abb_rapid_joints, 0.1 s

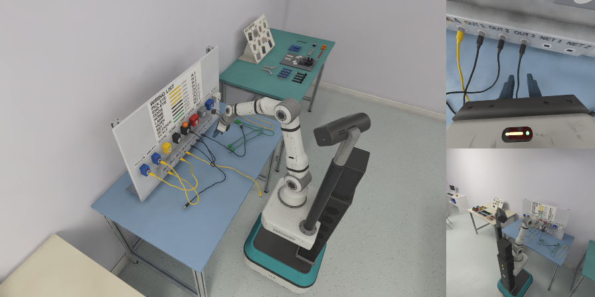R joints 14 15 109 27 34 -51, 616 -84 120, 45 14 -88, 30 -95 0, 27. Torso joints 349. Base. Camera -20 948 1254, 34 -60 -72, -87 -49 0
MoveAbsJ [14.3,15.4,108.9,26.6,34.1,-51.2], vmax, fine, tool0;
g_MoveTo 26.7;
Set_torso [348.9];
Set_base [0.0,0.0,0.0];

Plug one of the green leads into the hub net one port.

MoveAbsJ [18.9,15.1,110.8,33.9,41.6,-75.8], vmax, fine, tool0;
Set_base [-0.1,0.0,0.0];
